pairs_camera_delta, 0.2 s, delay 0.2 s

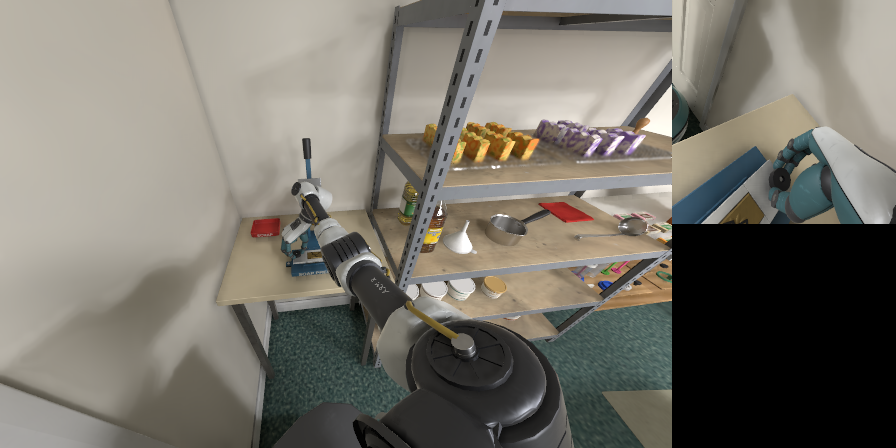R -143 106 821, -1 78 62, -88 29 -38, 21, tips 15 28 124, 25 63 125, 7 65 126, -10 42 56, -22 41 51. Base. Head -44 38. Camera 658, 1 -78 -62

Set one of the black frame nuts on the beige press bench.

position x=-1 y=-5 z=-1 rotation rx=+0.1 ry=+0.1 rz=+0.2 grip=-15 thumb thumb_x=-2 thumb_y=+16 thumb_z=-5 index index_x=-2 index_y=-7 index_z=-2 middle middle_x=-1 middle_y=-9 middle_z=-3 ring ring_x=+0 ring_y=+0 ring_z=+0 little little_x=+0 little_y=+0 little_z=+0 | base forward=+0 left=+0 turn_left=+0.0
